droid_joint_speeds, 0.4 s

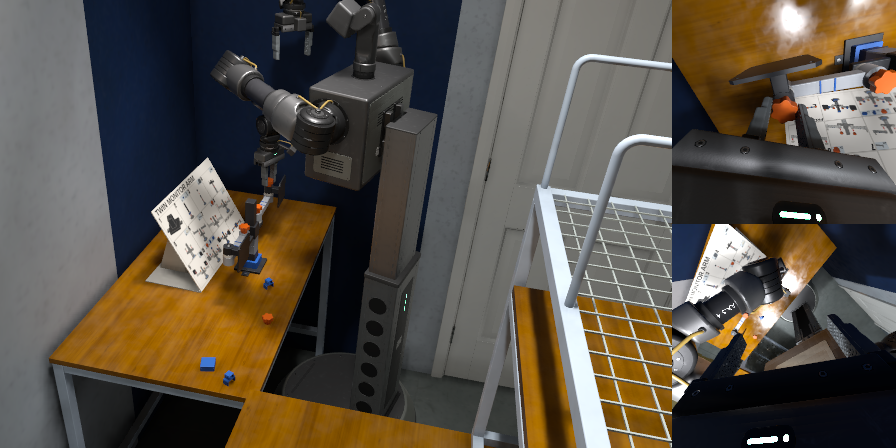R joints 160 15 -105 112 -62 63 -141, 330 -81 1481, 0 0 -100, -40 -92 0, 110. L joints 101 -18 -124 96 -52 7 -165, 398 -71 1024, 0 0 -100, 14 99 0, 32. Torso joints 912. Base. Camera -619 1626 2013, 35 -79 -50, -89 -44 7

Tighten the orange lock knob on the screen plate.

[0.00, 0.00, 0.00, 0.00, 0.00, 0.00, 0.00, 0.00, 0.00, 0.00, 0.00, 0.00, 0.00, 0.00, 0.00, 0.60, 0.000, 0.000, 0.000, 0.000]
